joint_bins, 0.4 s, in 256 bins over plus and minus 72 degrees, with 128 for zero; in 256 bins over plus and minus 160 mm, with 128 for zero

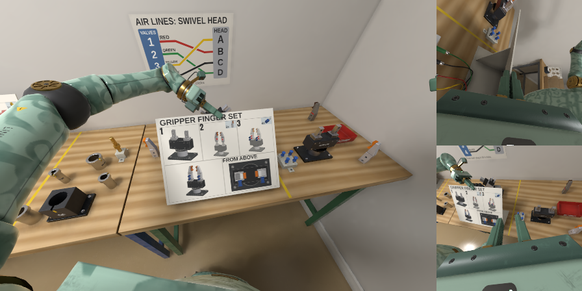R joints 136 85 -94 114 -90 85 -29, 428 -331 1336, 59 49 -64, 64 -77 0, 26. L joints 97 28 -102 57 -46 86 -64, 562 72 1141, -19 -85 -50, -71 -23 66, 3. Torso joints 394. Base. Camera 127 11 1433, 70 10 -71, 14 -99 0

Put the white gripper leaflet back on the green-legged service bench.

128 128 128 128 128 128 128 59 127 118 127 105 124 142 115 0 128 128 128 128
